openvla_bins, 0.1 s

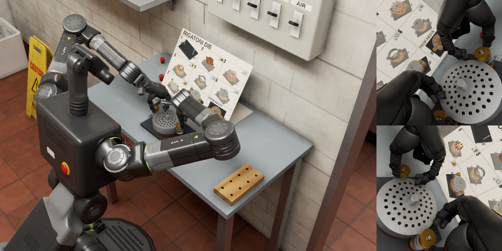R -22 -13 1757, 0 74 67, 12 -66 74, 33, tips 11 21 124, 23 68 125, 7 70 125, -10 40 66, -22 40 59. L -122 -74 1825, 0 75 67, -96 20 -22, 33, tips 19 -22 124, 24 -70 125, 7 -69 125, -10 -40 66, -22 -40 59. Base. Camera 1245, 0 -74 -67

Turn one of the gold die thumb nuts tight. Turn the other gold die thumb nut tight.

124 128 127 128 128 128 84 128 128 128 128 128 128 128 128 128 128 128 128 128 128 128 127 126 130 128 128 128 86 128 128 128 128 128 128 128 128 128 128 128 128 128 128 128 128 128 128
